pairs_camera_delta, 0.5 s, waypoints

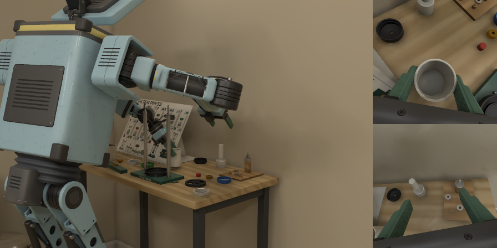R 147 1 2110, 44 58 69, 80 10 -59, 80. L -52 125 2254, 61 79 5, -14 17 -98, 59. Base. Camera 570, 0 -99 -16

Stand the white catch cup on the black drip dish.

R: position x=+0 y=+0 z=+0 | L: position x=-96 y=-37 z=-15 rotation rx=-0.5 ry=-9.5 rz=-1.6 grip=-10 | base forward=+0 left=+0 turn_left=+0.0
